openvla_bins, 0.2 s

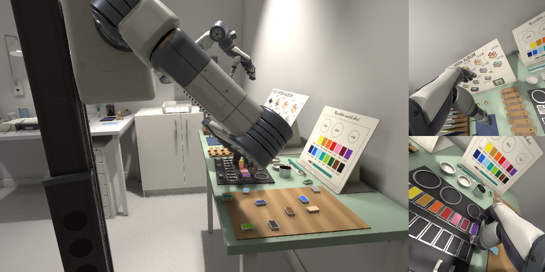R 148 137 846, 4 96 28, 100 -3 -1, 14, tips 15 27 124, 15 68 125, 7 45 63, -10 42 56, -22 42 51. L 170 -262 1076, 3 96 28, -94 12 -32, 96, tips 15 12 123, 21 -106 124, 4 -106 125, -13 -107 122, -28 -104 102. Base. Camera 398, -3 -96 -28

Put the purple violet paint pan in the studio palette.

128 131 129 128 128 128 0 128 128 128 128 128 128 128 128 128 128 128 128 128 128 128 128 128 128 128 128 128 255 128 128 128 128 128 128 128 128 128 128 128 128 128 128 128 128 128 128
